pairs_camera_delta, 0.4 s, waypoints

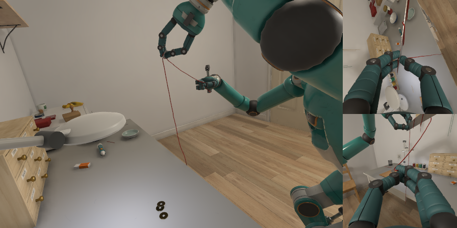R 132 -121 793, -40 23 -89, -91 0 41, 0, tips 0 3 143, 12 0 145, -12 -2 145. L -15 -186 572, -56 63 54, 81 56 19, 0, tips 0 6 144, 12 -4 147, -12 -5 146. Camera 395, -13 -94 -30

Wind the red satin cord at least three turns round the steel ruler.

R: position x=+30 y=-83 z=-31 rotation rx=+8.4 ry=+3.0 rz=-2.7 thumb thumb_x=+0 thumb_y=+24 thumb_z=-18 index index_x=+0 index_y=-21 index_z=-13 middle middle_x=+0 middle_y=-22 middle_z=-14 | L: position x=-20 y=+55 z=+21 rotation rx=+0.1 ry=+0.0 rz=+0.2 thumb thumb_x=+0 thumb_y=-29 thumb_z=-20 index index_x=+0 index_y=+25 index_z=-15 middle middle_x=+0 middle_y=+24 middle_z=-15
